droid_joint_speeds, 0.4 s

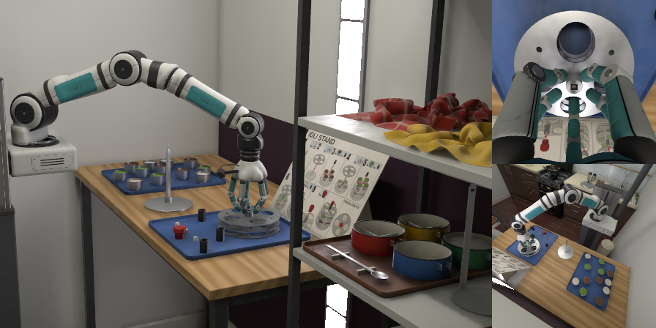R joints 40 59 59 0 62 -79, 596 -452 73, 0 0 -100, 78 62 0, 37, tips 0 -27 146, 26 -8 147, 16 22 147, -16 22 147, -26 -8 147. Torso joints 724. Base. Camera -348 -2233 707, 45 86 -24, 89 -46 2

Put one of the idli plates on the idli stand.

[0.00, 0.04, 0.00, 0.00, -0.04, 0.00, 0.85, 0.000, 0.017, 0.002, -0.018, 0.006, 0.000, -0.010, -0.013, 0.000, 0.010, -0.013, 0.000, 0.018, 0.006, 0.000, 0.000, 0.000, 0.000, 0.000]
